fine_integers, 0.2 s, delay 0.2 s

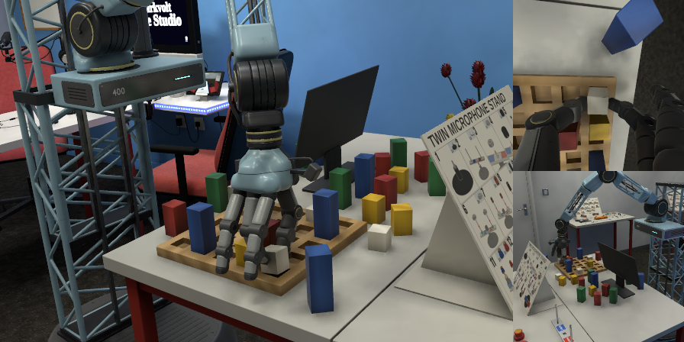R 773 -191 862, 10 -10 -99, 7 -99 10, 29, tips 0 -29 175, 30 96 176, 0 24 177, -30 96 176. Camera 1394 -862 1302, -66 68 -31, 73 67 -7
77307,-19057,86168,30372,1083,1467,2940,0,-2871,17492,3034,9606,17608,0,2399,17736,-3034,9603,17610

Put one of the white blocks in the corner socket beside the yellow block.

77786,-19466,85209,31142,1090,165,1450,0,-798,16741,3034,9586,17620,0,-835,16285,-3034,9583,17621
